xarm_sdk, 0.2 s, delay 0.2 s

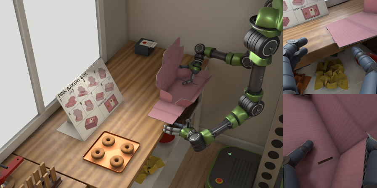R 561 -112 33, 57 69 -45, 82 -41 40, 73, tips 0 -43 145, 12 48 146, -12 46 147. L 447 324 6, 95 -24 -17, -29 -89 -34, 90, tips 0 54 146, 12 -52 147, -12 -54 147. Base. Camera -68 1776 1414, 34 -71 -61, -90 -44 0
right.set_servo_cartesian([561.2, -111.8, 32.9, 138.2, -52.8, 99.0])
right.set_gripper_position(490)
right.move_thumb(0.0, -42.9, 144.7)
right.move_index(11.5, 48.1, 146.2)
right.move_middle(-11.5, 45.8, 146.7)
left.set_servo_cartesian([447.4, 324.3, 6.0, -116.5, -67.6, -79.6])
left.set_gripper_position(609)
left.move_thumb(0.0, 54.3, 145.7)
left.move_index(11.5, -52.3, 146.6)
left.move_middle(-11.5, -54.0, 146.8)
base.move(0.0, 0.0, 0.0)

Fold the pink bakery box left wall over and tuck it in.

right.set_servo_cartesian([563.2, -112.9, 20.9, 136.5, -50.4, 99.5])
right.set_gripper_position(515)
right.move_thumb(0.0, -48.1, 145.5)
right.move_index(11.5, 45.5, 146.4)
right.move_middle(-11.5, 45.4, 146.7)
left.set_servo_cartesian([467.8, 321.1, 41.3, -196.0, -76.0, -0.6])
left.set_gripper_position(591)
left.move_thumb(0.0, 52.8, 145.5)
left.move_index(11.5, -52.4, 146.4)
left.move_middle(-11.5, -51.5, 146.5)
base.move(0.1, 0.1, 0.0)
